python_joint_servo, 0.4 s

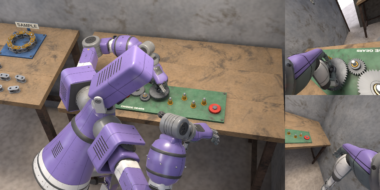R joints 83 103 9 118 111 -101 30, 320 -364 307, 0 0 -100, 100 0 0, 96, tips 15 -12 123, 21 106 124, 4 106 125, -13 107 122. L joints 108 65 -68 117 108 -66 -36, 446 147 39, 3 -4 -100, -11 99 -4, 13, tips 18 -29 107, 17 -68 109, 6 -45 63, -10 -43 56. Torso joints 295. Base. Camera -134 -956 1390, 27 61 -74, 88 -47 -6
right.servo_j([1.449, 1.802, 0.154, 2.060, 1.945, -1.767, 0.521])
right.gripper.move(0.096)
right.move_thumb(0.015, -0.012, 0.123)
right.move_index(0.021, 0.106, 0.124)
right.move_middle(0.004, 0.106, 0.125)
right.move_ring(-0.013, 0.107, 0.122)
left.servo_j([1.878, 1.127, -1.184, 2.047, 1.879, -1.147, -0.630])
left.gripper.move(0.013)
left.move_thumb(0.018, -0.029, 0.107)
left.move_index(0.017, -0.068, 0.109)
left.move_middle(0.006, -0.045, 0.063)
left.move_ring(-0.010, -0.043, 0.056)
torso.move(0.295)
base.move(0.000, 0.000, 0.000)

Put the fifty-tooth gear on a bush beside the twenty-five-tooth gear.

right.servo_j([1.453, 1.801, 0.153, 2.060, 1.945, -1.769, 0.521])
left.servo_j([1.877, 1.106, -1.198, 2.036, 1.857, -1.170, -0.610])
left.gripper.move(0.000)
left.move_thumb(0.020, -0.055, 0.090)
left.move_index(0.023, -0.040, 0.089)
left.move_middle(0.006, -0.044, 0.063)
